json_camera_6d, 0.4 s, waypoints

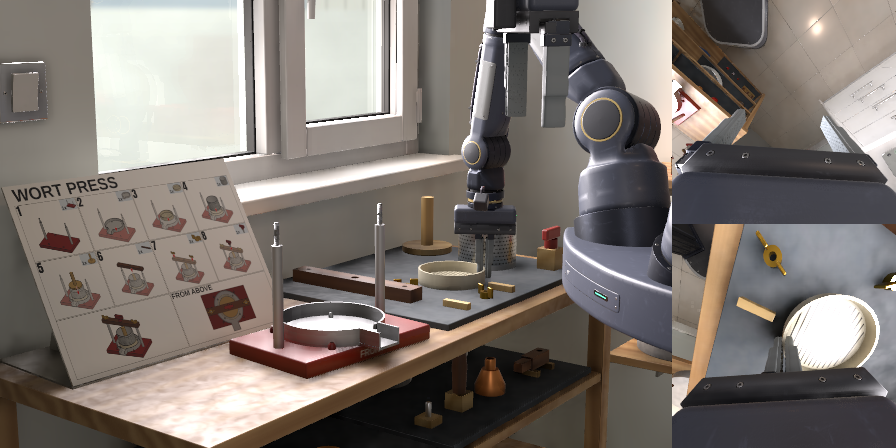R 275 87 1982, 1 98 18, -99 -2 13, 3. L 191 -111 1035, 1 98 19, 12 18 -98, 110. Base. Camera 490, -1 -98 -18
{"right": {"position": [0.275, 0.087, 1.982], "rotation": [-0.134, 0.183, -0.974, -0.991, -0.017, 0.133], "gripper": 0.003}, "left": {"position": [0.191, -0.111, 1.035], "rotation": [0.993, -0.031, 0.117, 0.120, 0.183, -0.976], "gripper": 0.110}, "base": [0.000, 0.000, 0.000]}

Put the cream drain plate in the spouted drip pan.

{"right": {"position": [0.254, -0.029, 1.927], "rotation": [-0.150, 0.185, -0.971, -0.989, -0.018, 0.149], "gripper": 0.000}, "left": {"position": [0.192, -0.111, 1.035], "rotation": [0.993, -0.030, 0.117, 0.120, 0.183, -0.976], "gripper": 0.110}, "base": [0.000, 0.000, 0.000]}
